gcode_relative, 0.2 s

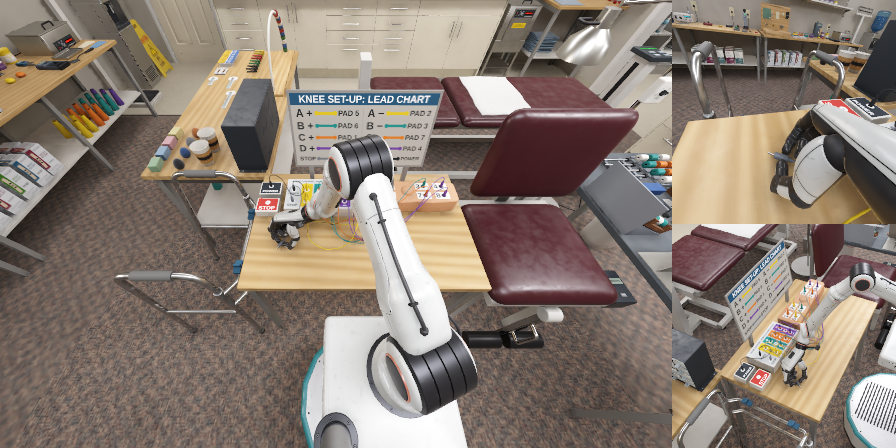R 522 382 -3, -37 25 -89, 55 83 1, 2, tips 26 49 154, 26 84 156, 8 61 105, -14 57 94, -30 55 84. Base. Head 0 54. Camera 14 157 858, 58 0 -81, 0 -100 0

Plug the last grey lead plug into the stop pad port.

G91 G1 X0.0 Y0.0 Z0.0 A0.0 B0.0 C0.0 S2.7
